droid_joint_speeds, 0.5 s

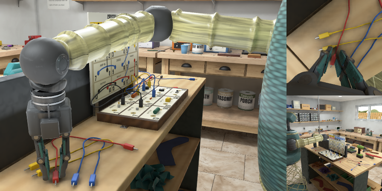R joints 96 -11 84 93 -89 -87 140, 519 371 908, 8 -6 -99, -59 -81 0, 23. Torso joints 605. Base. Camera 52 684 1219, 57 -77 -27, -80 -60 2

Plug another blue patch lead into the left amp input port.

[0.05, 0.00, 0.07, 0.00, 0.06, -0.06, 0.00, 0.79, -0.001, 0.000, 0.000, 0.000]
